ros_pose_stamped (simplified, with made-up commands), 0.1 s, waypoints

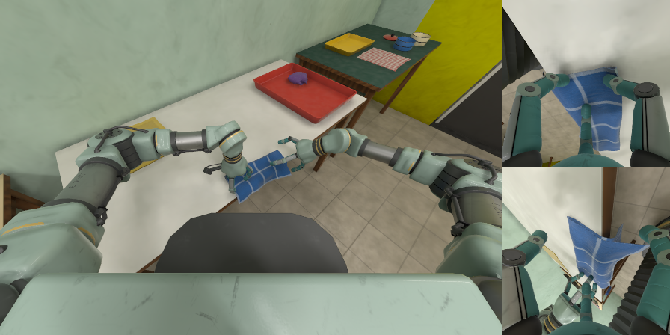R 542 -129 33, 25 69 -68, -93 -3 -37, 136, tips 0 -71 147, 75 43 140, -61 35 146. L 437 60 16, 0 0 -100, 64 77 0, 59, tips 0 37 146, 33 -19 146, -33 -19 146. Base. Head 0 54. Camera 97 1 587, 58 0 -81, 0 -100 0
right_pose: {position: {x: 0.5419, y: -0.1294, z: 0.0330}, orientation: {x: -0.702, y: 0.587, z: 0.140, w: 0.378}}
right_gripper: {position: 0.1360}
right_thumb: {thumb_x: 0.0000, thumb_y: -0.0710, thumb_z: 0.1467}
right_index: {index_x: 0.0754, index_y: 0.0429, index_z: 0.1401}
right_middle: {middle_x: -0.0608, middle_y: 0.0351, middle_z: 0.1464}
left_pose: {position: {x: 0.4372, y: 0.0601, z: 0.0163}, orientation: {x: -0.340, y: -0.940, z: 0.001, w: 0.001}}
left_gripper: {position: 0.0592}
left_thumb: {thumb_x: 0.0000, thumb_y: 0.0374, thumb_z: 0.1463}
left_index: {index_x: 0.0326, index_y: -0.0186, index_z: 0.1465}
left_middle: {middle_x: -0.0328, middle_y: -0.0188, middle_z: 0.1463}
base: {forward: 0.0000, left: 0.0000, turn_left: 0.000}
head: {pan: 0.001, tilt: 0.950}

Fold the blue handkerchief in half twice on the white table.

right_pose: {position: {x: 0.5288, y: -0.1466, z: 0.0350}, orientation: {x: -0.697, y: 0.590, z: 0.138, w: 0.384}}
right_gripper: {position: 0.1412}
right_thumb: {thumb_x: 0.0000, thumb_y: -0.0712, thumb_z: 0.1467}
right_index: {index_x: 0.0734, index_y: 0.0419, index_z: 0.1421}
right_middle: {middle_x: -0.0616, middle_y: 0.0350, middle_z: 0.1459}
left_pose: {position: {x: 0.4374, y: 0.0592, z: 0.0168}, orientation: {x: -0.340, y: -0.940, z: 0.002, w: 0.001}}
left_gripper: {position: 0.0595}
left_thumb: {thumb_x: 0.0000, thumb_y: 0.0377, thumb_z: 0.1462}
left_index: {index_x: 0.0327, index_y: -0.0187, index_z: 0.1464}
left_middle: {middle_x: -0.0330, middle_y: -0.0188, middle_z: 0.1462}
base: {forward: 0.0002, left: -0.0001, turn_left: 0.001}
head: {pan: 0.010, tilt: 0.935}
